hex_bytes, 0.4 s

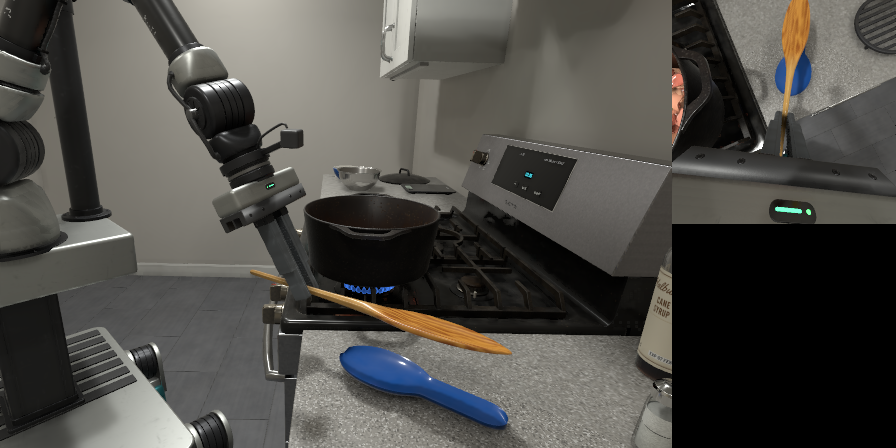R -39 248 517, 43 89 -12, -50 12 -85, 10. Camera 348, 1 28 96, 100 -3 0

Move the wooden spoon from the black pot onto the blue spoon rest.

75C83094D7F4806816FF1
